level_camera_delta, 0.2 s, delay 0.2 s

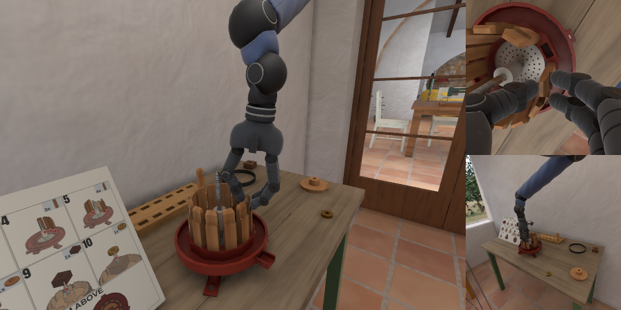R 24 249 451, -15 99 5, 96 16 -23, 12, tips 0 -17 176, 15 18 177, -15 18 177. Base. Camera 418, -1 31 95, 100 5 0

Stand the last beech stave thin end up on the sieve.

R489455551499508496514t500492500i500506501m500506501 B500500500
